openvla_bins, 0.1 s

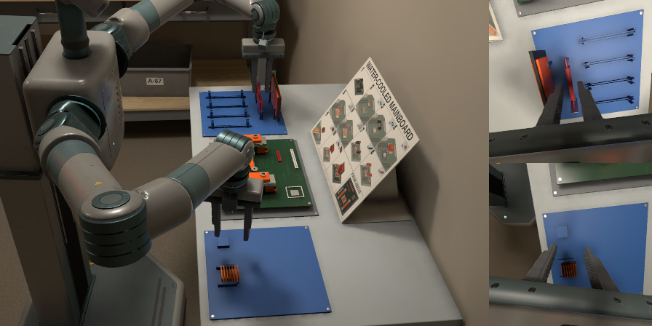R -29 162 1303, -2 72 69, 99 12 -9, 57. L 52 -243 1809, -4 79 62, -100 2 -9, 30. Base. Camera 1863, 4 -79 -61

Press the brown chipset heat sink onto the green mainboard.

127 140 124 125 120 123 113 128 128 128 128 128 128 59 128 128 128
